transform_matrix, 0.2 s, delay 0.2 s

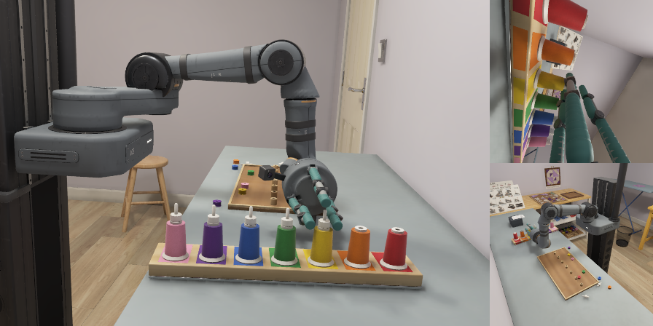R 525 -230 102, 6 -100 0, 86 5 50, 33. Base. Camera 431 -924 335, -5 97 -22, 100 6 5
matrix: 0.502 0.863 0.061 0.525 0.033 0.051 -0.998 -0.230 -0.864 0.503 -0.003 0.102; gripper: 0.033
base: 0.000 0.000 0.000

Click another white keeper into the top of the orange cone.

matrix: 0.516 0.855 0.062 0.520 0.052 0.041 -0.998 -0.209 -0.855 0.518 -0.023 0.133
